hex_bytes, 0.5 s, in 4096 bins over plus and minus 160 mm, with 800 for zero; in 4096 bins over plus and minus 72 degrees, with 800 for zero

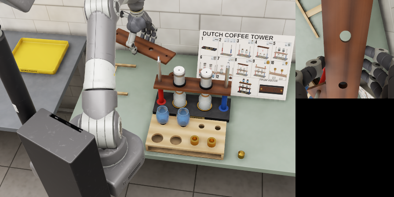R -112 1213 1459, 2 100 3, 60 -3 80, 74, tips 0 -51 176, 30 46 178, 0 46 178, -30 47 178. Base. Camera 1451, -5 74 68, 100 7 0

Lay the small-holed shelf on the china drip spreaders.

1CA92C4BF80180E66E9C3800800800800800800800800800800800800800800800
